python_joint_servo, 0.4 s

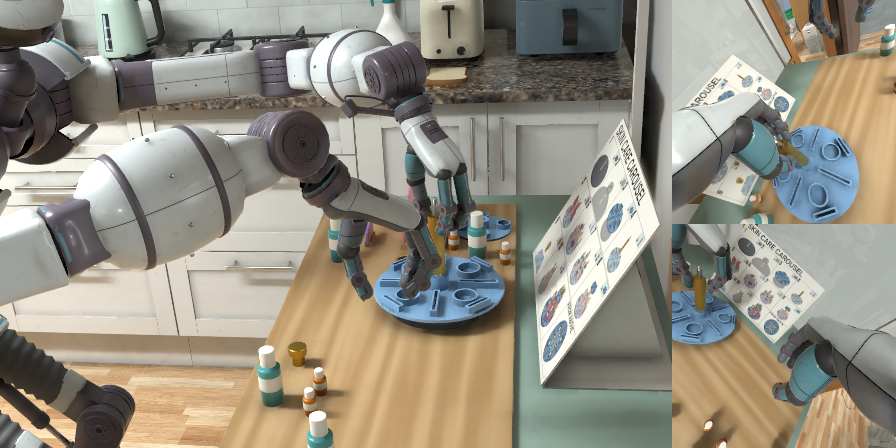R joints 134 61 -91 102 -99 64 -153, 802 -293 213, -1 0 -100, 95 30 -1, 38, tips 21 29 153, 34 87 155, 9 87 155. L joints 118 33 -76 90 77 -66 14, 848 8 167, -1 1 -100, -73 69 1, 27, tips 22 -34 153, 34 -81 154, 9 -81 154. Torso joints 330. Base. Camera 963 -1377 821, -18 89 -42, 98 16 -8
right.servo_j([2.336, 1.064, -1.586, 1.785, -1.729, 1.110, -2.674])
right.gripper.move(0.038)
right.move_thumb(0.021, 0.029, 0.153)
right.move_index(0.034, 0.087, 0.155)
right.move_middle(0.009, 0.087, 0.155)
left.servo_j([2.068, 0.573, -1.319, 1.574, 1.347, -1.153, 0.242])
left.gripper.move(0.027)
left.move_thumb(0.022, -0.034, 0.153)
left.move_index(0.034, -0.081, 0.154)
left.move_middle(0.009, -0.081, 0.154)
torso.move(0.330)
base.move(0.000, 0.000, 0.000)

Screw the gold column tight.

right.move_thumb(0.022, 0.029, 0.153)
right.move_index(0.034, 0.086, 0.155)
left.servo_j([2.103, 0.512, -1.379, 1.673, 0.962, -1.450, 1.102])
left.gripper.move(0.028)
left.move_index(0.034, -0.082, 0.155)
left.move_middle(0.009, -0.083, 0.154)
